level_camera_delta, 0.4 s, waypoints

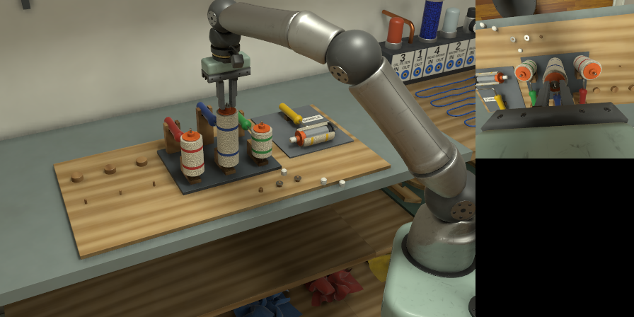R -36 593 1191, 0 100 1, -91 0 -42, 19. Base. Camera 825, -1 54 84, 100 1 0

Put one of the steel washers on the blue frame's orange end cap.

R499500501500500500515 B500500500
